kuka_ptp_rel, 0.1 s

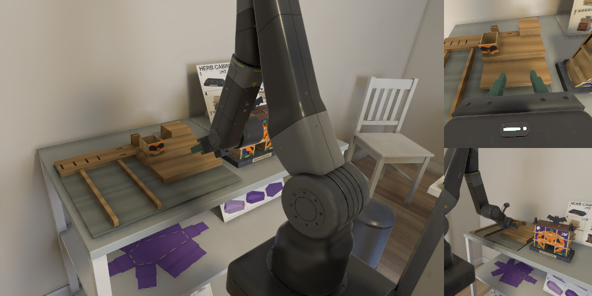R joints -2 38 125 4 -38 -2, 522 -60 112, 82 -1 -57, -1 -100 1, 52. Torso joints 469. Base. Camera -162 448 547, 68 -58 -45, -62 -78 7

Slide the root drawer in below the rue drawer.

PTP_REL {A1 -2.45, A2 0.80, A3 -3.09, A4 4.21, A5 2.07, A6 -2.33}
